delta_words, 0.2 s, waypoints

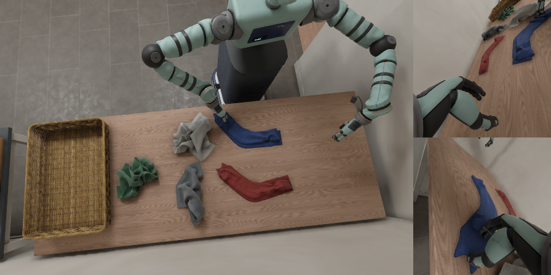R 60 1169 353, 2 100 -2, 65 -3 -76, 42, tips 12 12 104, 18 66 105, 3 66 105. L 604 1035 230, -1 100 0, 61 0 79, 46, tips 13 -10 105, 18 -69 106, 3 -69 106. Base. Camera 1186, -1 98 20, 100 1 0

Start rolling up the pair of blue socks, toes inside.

R down 7 tipaway 0 close 1t500500500i500499500m500499500 L ccw 1 open 1t500500500i500500500m500500500 B500500500
